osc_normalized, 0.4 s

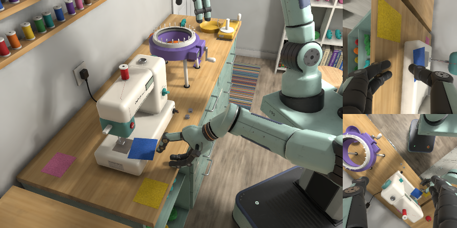R 458 -400 462, 0 0 -100, 0 100 0, 152, tips 0 -92 177, 15 90 178, -15 90 178. L 675 -154 57, 64 -40 -65, 54 -37 76, 43, tips 0 33 177, 15 -32 178, -15 -32 178. Camera 909 454 807, -29 -70 -65, -91 42 -4

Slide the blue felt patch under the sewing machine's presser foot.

[0.000, 0.000, 0.000, 0.000, 0.000, 0.000, -1.00, 0.000, 0.000, 0.000, 0.000, 0.000, 0.000, 0.000, 0.000, 0.000, 0.122, -0.100, 0.020, 0.017, 0.022, -0.006, 0.43, 0.000, 0.000, 0.000, 0.000, 0.000, 0.000, 0.000, 0.000, 0.000]
